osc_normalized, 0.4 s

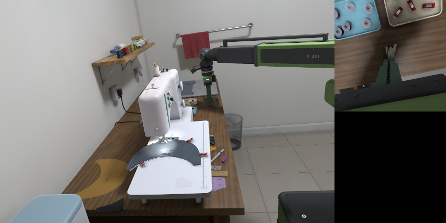R 608 -435 789, 0 0 -100, 0 -100 0, 3. Camera 602 919 1253, 18 -92 -35, -98 -14 -15

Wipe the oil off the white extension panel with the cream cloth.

[-0.001, 0.000, -0.151, 0.000, 0.000, 0.000, 0.90]
